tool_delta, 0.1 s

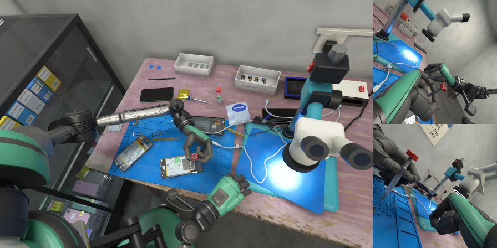R 61 645 171, 49 79 37, 56 -61 56, 0, tips 13 40 123, 21 48 125, 4 50 125, -12 51 122, -28 53 109. L -59 601 220, -18 15 -97, -98 -3 18, 0, tips 17 -38 106, 19 -54 107, 7 -45 63, -10 -43 56, -22 -41 51. Camera 694, -13 84 52, 99 15 0

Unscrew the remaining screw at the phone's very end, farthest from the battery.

R500500500500500500501t502503500i500502500m500500500r500500500l500501500 L500502500482499503500t503485492i503515489m500500500r500500500l501500501
